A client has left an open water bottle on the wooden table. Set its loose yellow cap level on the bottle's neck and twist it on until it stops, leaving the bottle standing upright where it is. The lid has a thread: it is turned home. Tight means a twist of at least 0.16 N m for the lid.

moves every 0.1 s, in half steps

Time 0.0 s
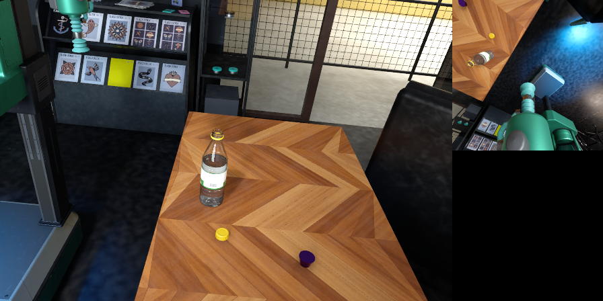C532 R449549387505600500431504428040e427511400

hold
R507510502496500495500
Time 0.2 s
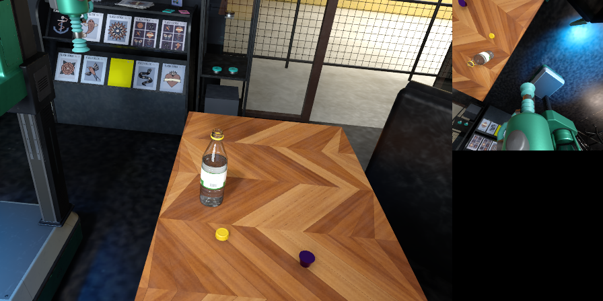C532 R449549387506600500431504428040e427511400

R518524506490500487500
R533546510484498477500
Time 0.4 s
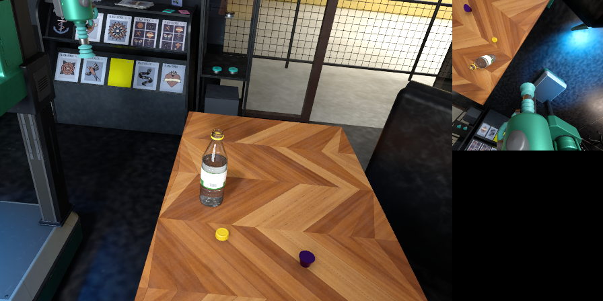C532 R452553387511599495432505427040e427513402

R549568515479498470500
R562586518477498464500
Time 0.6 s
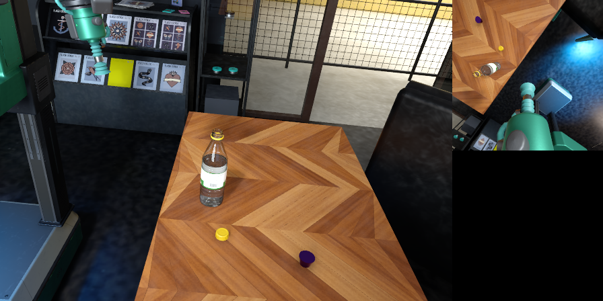C532 R457561389523597488433507426040e426520406

R570600521476498463500
R570606521478498462500
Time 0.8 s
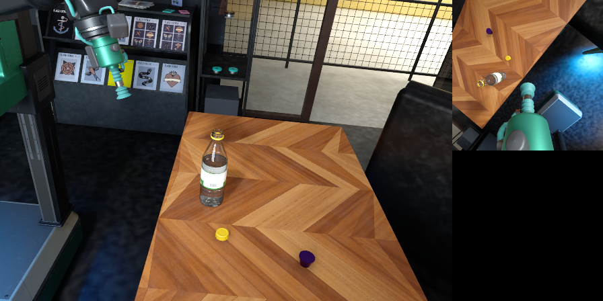C532 R465571391536591480435509425040e427531412

R574610523479498460500
R573610522479498460500
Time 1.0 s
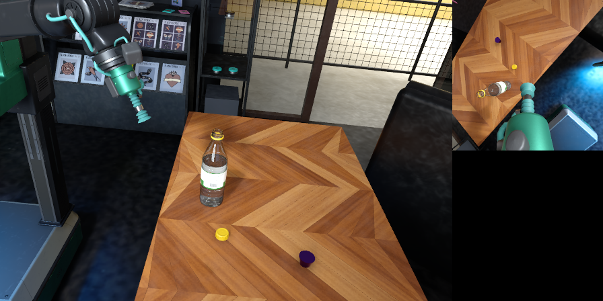C532 R472583394548584475437513424040e427544417

R573610522479496460500
R572612520485496468500
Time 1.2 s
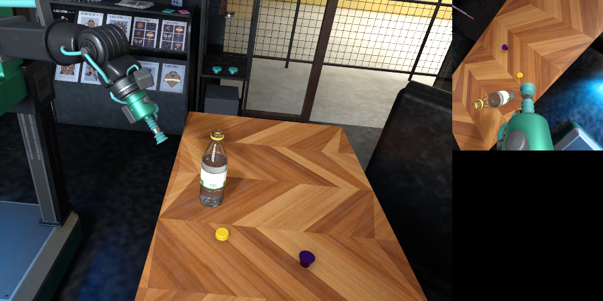C532 R480595396559575470440516422040e429558421

R573612522495496484500
R572610520506498508500
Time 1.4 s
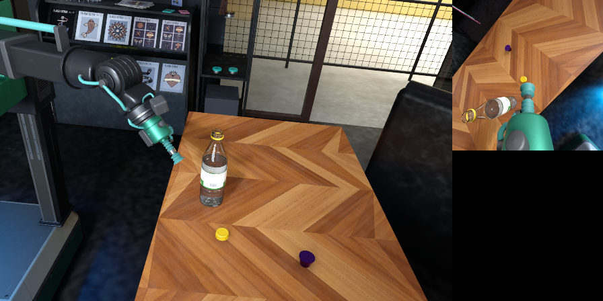C532 R488606398562573470441517421040e433570423

R572610520518498529500
R570610519524496544500
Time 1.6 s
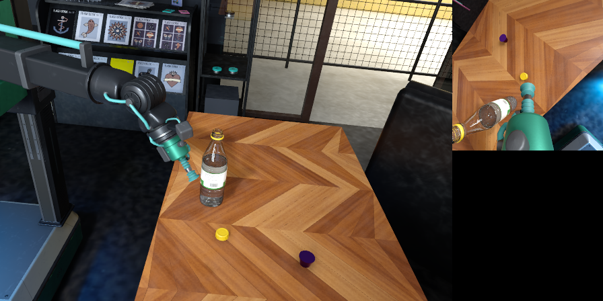C532 R495618400552582476440515422040e444578423

R569610520527496550500
R564604521525496552500
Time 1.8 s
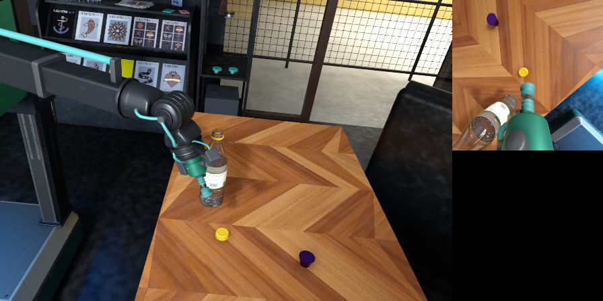C532 R502630403536592485438511422040e458583420

R560598519523498553500
R547576514520498548500
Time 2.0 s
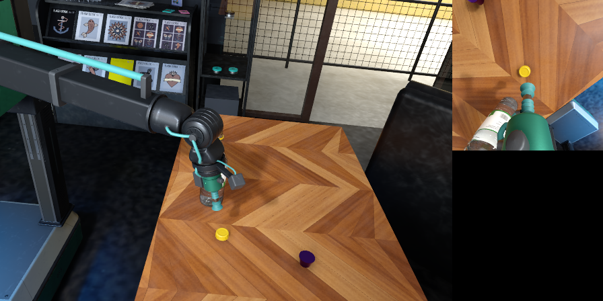C532 R508640405518598493437506422040e473589418

R534554511516498541500
R519530505512498529500
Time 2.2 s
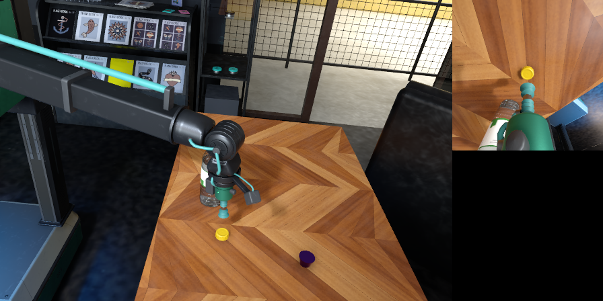C532 R511644406505600498437501422040e484594416

R507514502507498515500
R501504502503500508500
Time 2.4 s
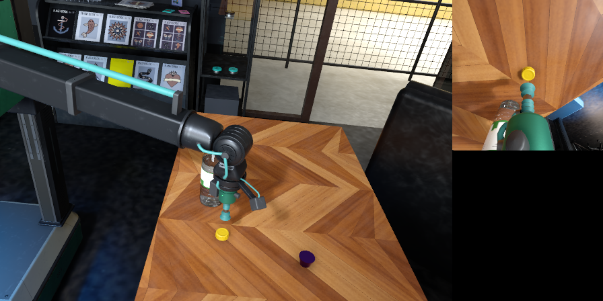C532 R512646406501600500438500422040e488595415

R500500500
hold
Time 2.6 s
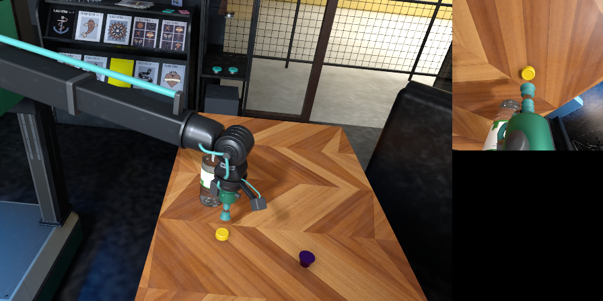C532 R512645406500600500437500422040e489595415

hold
hold
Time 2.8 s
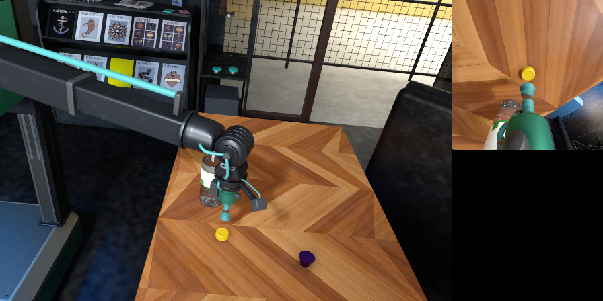C532 R512645406500600500437500422040e489596415

R498518501
R496538501
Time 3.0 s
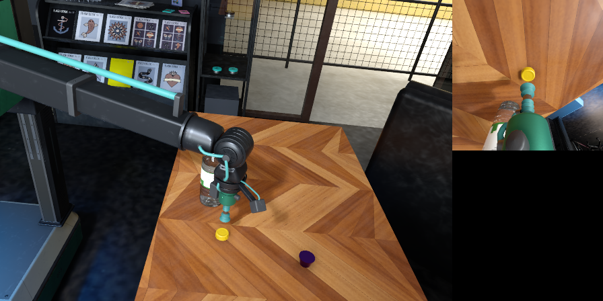C532 R512648406500600500437500422040e489597415

R496548501
R498544501500500500460
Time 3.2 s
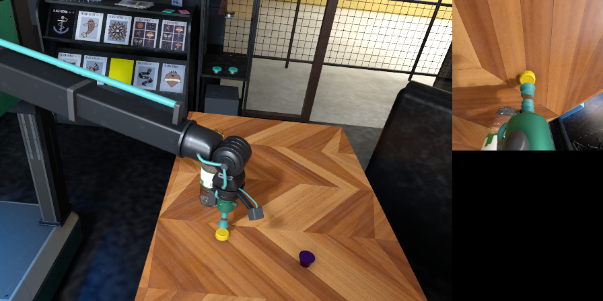C532 R511653406500600500437500422040e488601415

R500536500
R500524500
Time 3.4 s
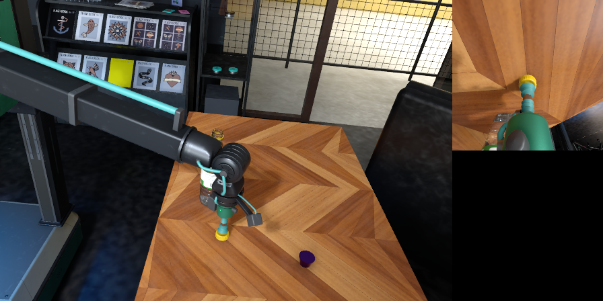C532 R512657406500600500437500422040e488605415

R500512500
R500508500
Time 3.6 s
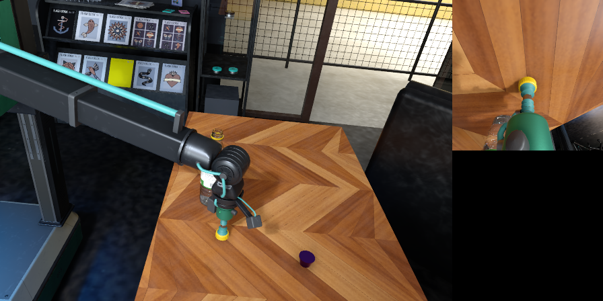C532 R512658406500600500437500422000e488606415

R500506500
R500506500
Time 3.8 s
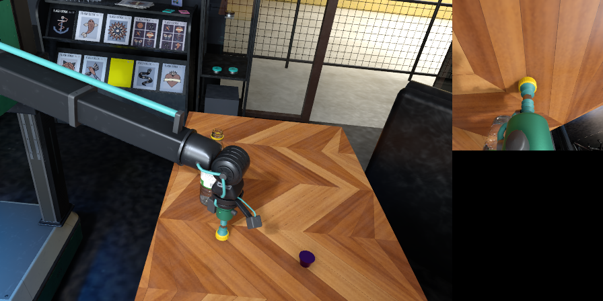C532 R512658406500600500437500422000e489607415

hold
R500506500
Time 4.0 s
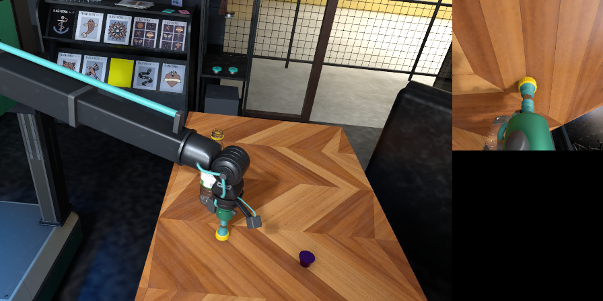C532 R512658406500600500437500422000e489607415

hold
hold
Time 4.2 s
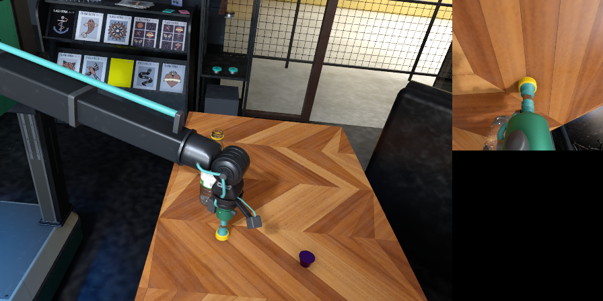C532 R512658406500600500437500422000e489607415

R500498500500498500500
R500488500
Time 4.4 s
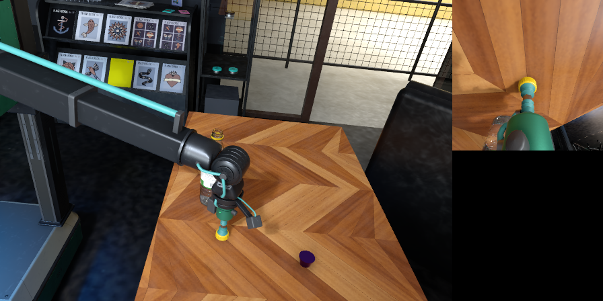C532 R512658406500600500438500422000e488607415

R498462501500496500500
R498432504500496500500
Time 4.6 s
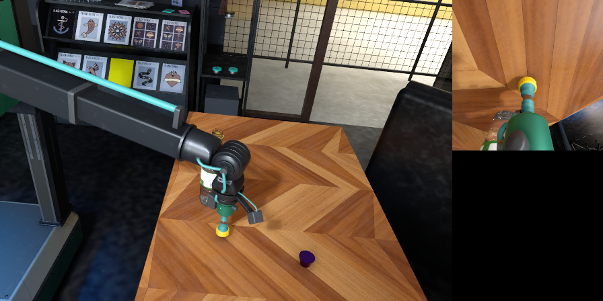C532 R511653406500600500439500421000e488604415

R497404510500496500500
R497388515500496500500
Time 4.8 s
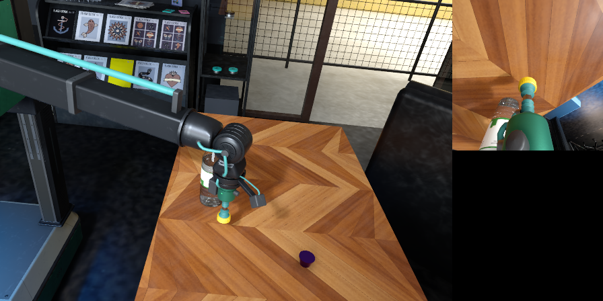C532 R511642407500600500440500420000e488595416

R494380522500496500500
R492380529502494499500
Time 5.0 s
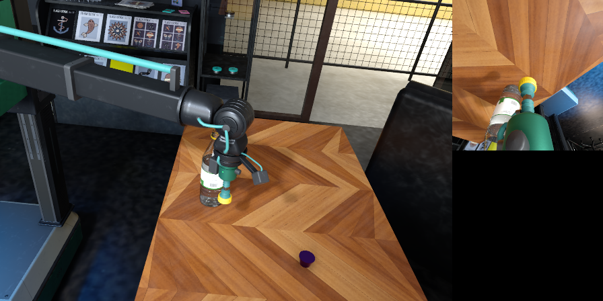C532 R511629410500600499441500419000e487584418

R491384537
R492388545501496502500
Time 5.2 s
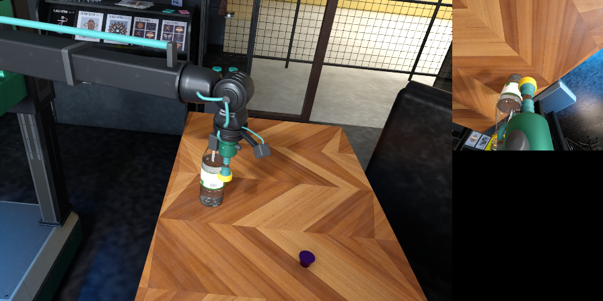C532 R510617414501600500443500418000e486573421

R489394557501496502500
R484402571501494502500
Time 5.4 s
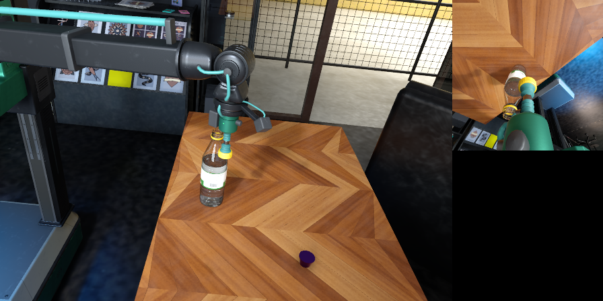C532 R508606420500600500444500417000e485563426

R480430582500494500500
R480458582500496500500
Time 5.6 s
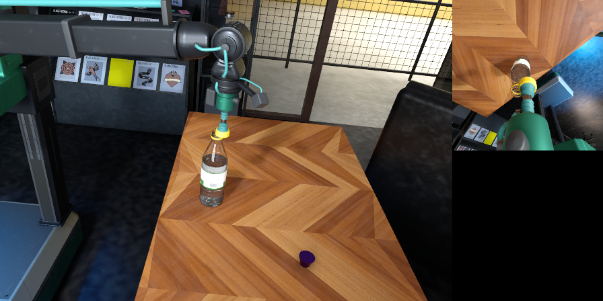C532 R506599429500600500446500416000e483555434

R484486568
R490500546501498502500
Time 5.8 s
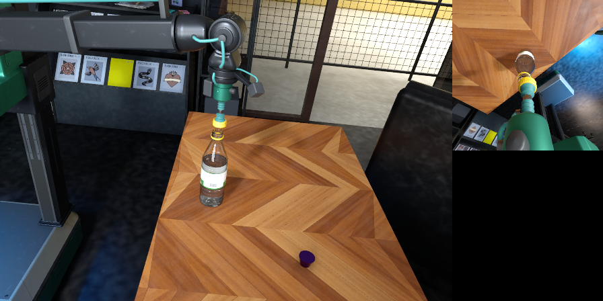C532 R505598435500600500447500415000e481554441

R495506526
R497504510502498499500
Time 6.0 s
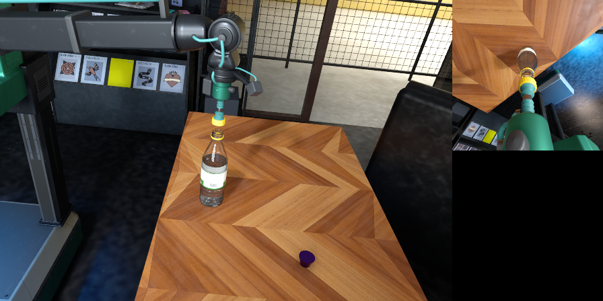C532 R504599438499600500447500415000e480554444

R500504503
R500506500
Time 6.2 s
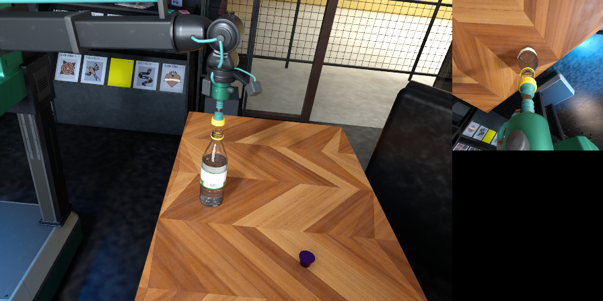C532 R504600438500600500448500415000e480555444

R500506500
R500504500
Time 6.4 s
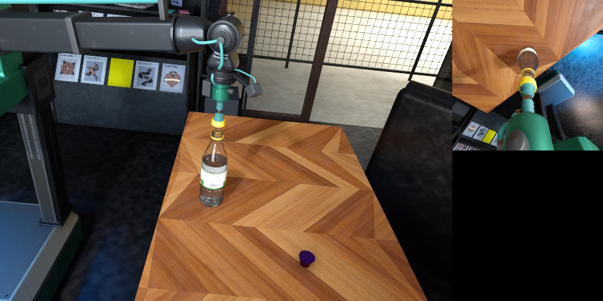C532 R504600438500600500448500415000e480555444

hold
R500502500
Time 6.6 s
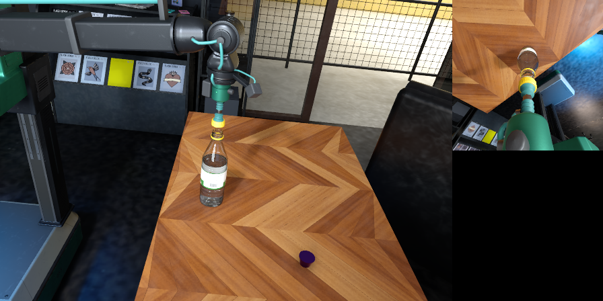C532 R504600438500600500448500415000e480555444

hold
hold
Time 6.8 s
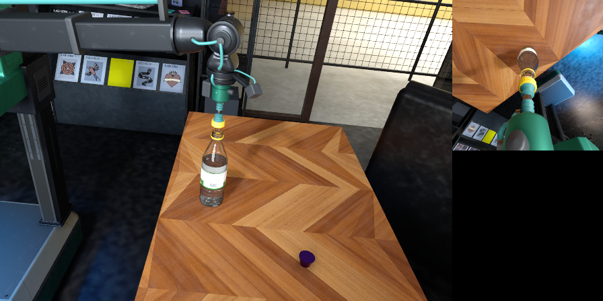C532 R504601438500600500448500415000e480556444

hold
R500506497
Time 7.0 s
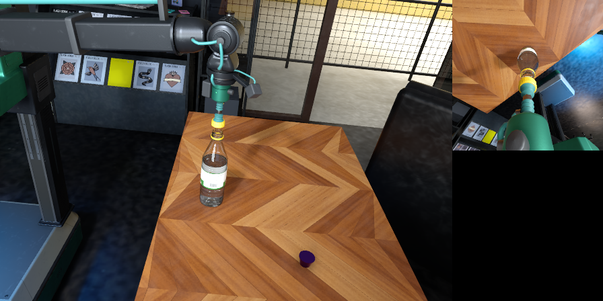C532 R504601438500600500448500415000e480556444

R500512497
R500514497
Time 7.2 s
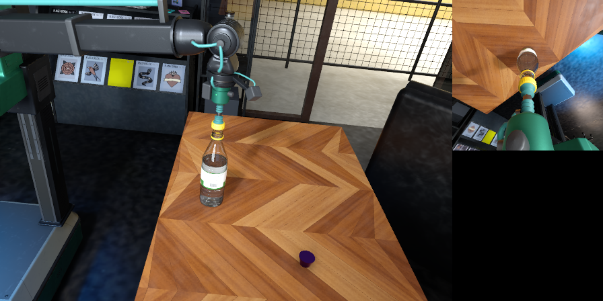C532 R504602438500600500448500415000e480557444

R500516500
R500514500
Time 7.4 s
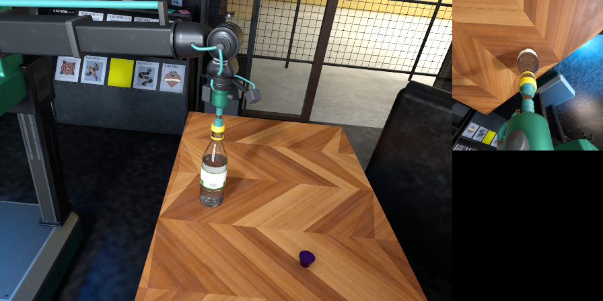C532 R504603437500600500448500415000e480558444

R500512500
R500510500
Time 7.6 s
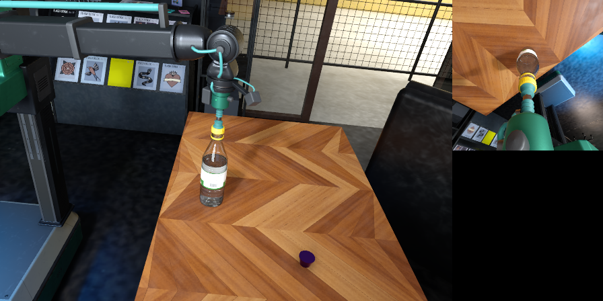C532 R504605437500600500448500415000e480559444

R500510500
R500510500
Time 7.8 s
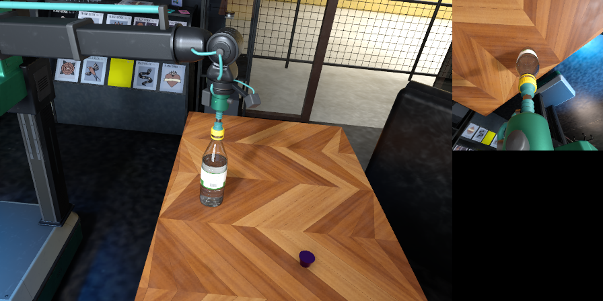C532 R504606438500600500448500415000e480560444

R500508500
hold
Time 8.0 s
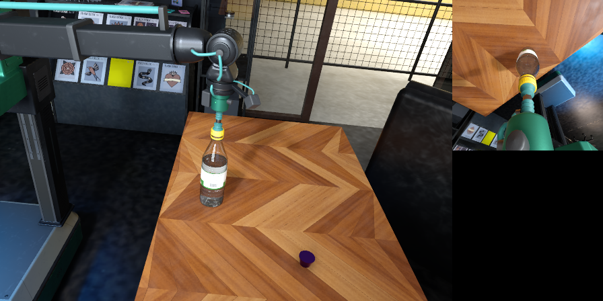C532 R504606437500600500448500415000e480561444

hold
R500508500500516500500
